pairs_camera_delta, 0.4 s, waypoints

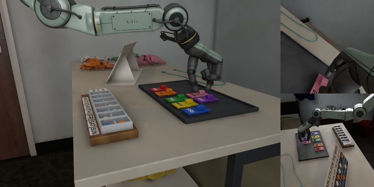R 218 -24 716, 3 96 29, 95 -12 30, 16, tips 20 31 148, 20 81 150, 8 52 89, -13 48 80. Base. Camera 230, -3 -96 -29

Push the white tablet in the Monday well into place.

position x=-79 y=-30 z=-124 rotation rx=-0.7 ry=-24.5 rz=-6.9 grip=-1 thumb thumb_x=+0 thumb_y=+0 thumb_z=+0 index index_x=+0 index_y=+0 index_z=+0 middle middle_x=+0 middle_y=+0 middle_z=+0 ring ring_x=+0 ring_y=+0 ring_z=+0 | base forward=+0 left=+0 turn_left=+0.0
